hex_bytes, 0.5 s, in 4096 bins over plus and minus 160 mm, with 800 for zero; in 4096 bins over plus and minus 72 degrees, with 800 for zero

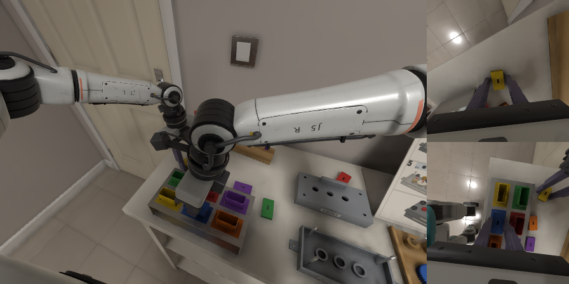R -42 402 205, -17 98 7, 39 0 92, 31. L -90 488 410, 13 99 -11, 66 0 75, 46. Base. Camera 504, 0 69 73, 100 0 0

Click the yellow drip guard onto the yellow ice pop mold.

7FD7FB7F78028028049A87FC7FD7FE800800800D63800800800
